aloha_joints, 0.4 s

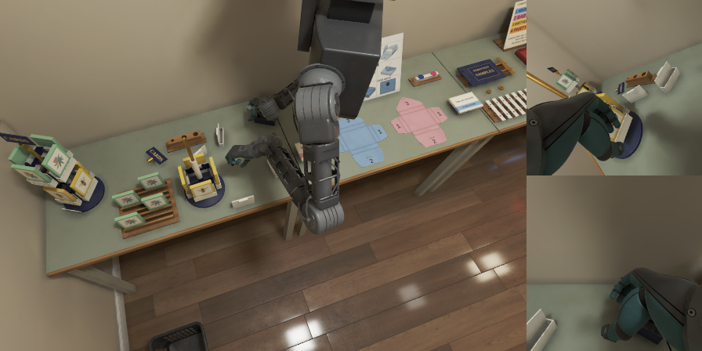R joints -11 16 -49 100 -42 -92 143, 336 -138 113, 45 6 -89, 16 -99 1, 49, tips 15 15 125, 24 79 126, 6 78 125, -10 40 66. L joints -21 39 -42 125 -33 -62 57, 314 176 170, 17 18 -97, -98 12 -15, 24, tips 15 -27 124, 24 -66 126, 6 -66 125, -10 -40 66. Torso joints 632. Base. Camera 56 804 1311, 11 -46 -88, -98 -21 -1
[-0.375, 0.679, -0.727, 2.179, -0.583, -1.081, 0.993, 0.25, 0.015, -0.027, 0.124, 0.024, -0.066, 0.126, 0.006, -0.066, 0.125, -0.010, -0.040, 0.066, -0.184, 0.272, -0.860, 1.751, -0.737, -1.604, 2.502, 0.51, 0.015, 0.015, 0.125, 0.024, 0.079, 0.126, 0.006, 0.078, 0.125, -0.010, 0.040, 0.066, 0.632, 0.000, 0.000, 0.000]

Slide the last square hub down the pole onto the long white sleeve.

[-0.374, 0.678, -0.727, 2.182, -0.582, -1.083, 0.991, 0.25, 0.015, -0.027, 0.124, 0.024, -0.067, 0.126, 0.006, -0.066, 0.125, -0.010, -0.040, 0.066, -0.362, 0.171, -0.629, 1.721, -0.751, -1.711, 2.751, 0.51, 0.015, 0.014, 0.125, 0.024, 0.079, 0.126, 0.006, 0.078, 0.125, -0.010, 0.040, 0.066, 0.631, 0.000, 0.000, 0.000]
